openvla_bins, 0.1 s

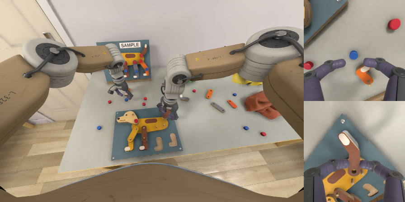R 80 80 563, 0 59 81, 75 54 -39, 18, tips 0 -17 129, 0 17 130. L -176 -24 663, 0 60 80, -88 -38 29, 33, tips 0 25 130, 0 -24 131. Base. Head 0 53. Camera 553, 0 -59 -81

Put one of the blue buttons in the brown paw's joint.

128 128 128 128 128 128 6 128 128 128 128 128 128 128 128 128 128 128 128 67 128 128 128 128 128 128 128 128 128 128 128
